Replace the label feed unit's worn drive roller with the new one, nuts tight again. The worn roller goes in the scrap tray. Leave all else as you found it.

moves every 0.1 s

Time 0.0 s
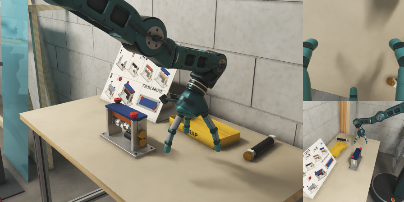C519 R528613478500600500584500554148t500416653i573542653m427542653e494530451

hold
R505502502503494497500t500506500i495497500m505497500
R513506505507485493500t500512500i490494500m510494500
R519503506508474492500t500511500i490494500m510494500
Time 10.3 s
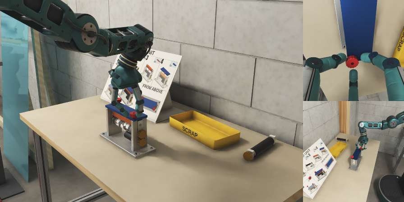C519 R484600508519598500598481499034t500475652i522513653m478513652e454528455

R501500501500560500500
R501500501500560500500
R500501500500560500500
R500501500501560500500
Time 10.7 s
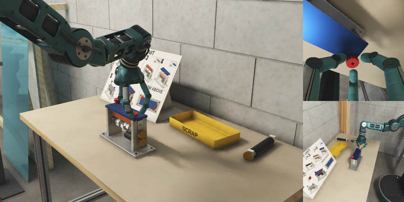C519 R485600508512598484561480423034t500475652i522513653m478513652e451536450

R501501500501560500500
R501501500500560500500
R501502500500560500500
R501502501500556499500
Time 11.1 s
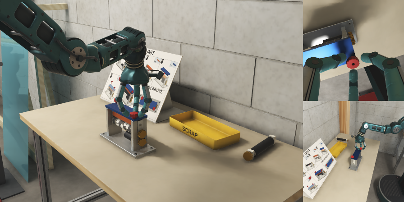C519 R485601507496598481480480404034t500475652i522513653m478513652e448541447

R500501501500535499500
R499500501500513500500
R499500500500502500500
hold
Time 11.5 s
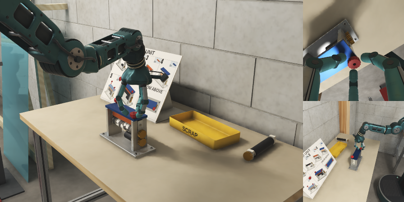C519 R485600508492598482460481410034t500475652i522513653m478513652e446542447

Rt500503500i497498500m502499500
Rt500505500i495497500m504498500
Rt500505500
Rt500505500i496498500m504498500
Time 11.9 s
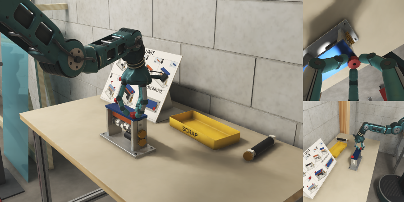C519 R485600508492598482461481410026t500479652i519511653m481511652e446542447

Rt500501500i498499499m501500500
Rt500503498i494497497m504498498
R500500500500498500500t500505497i492495495m507496496
R500500500500487500500i492496496
R499500500500472500500t500505498i492495497m507496497
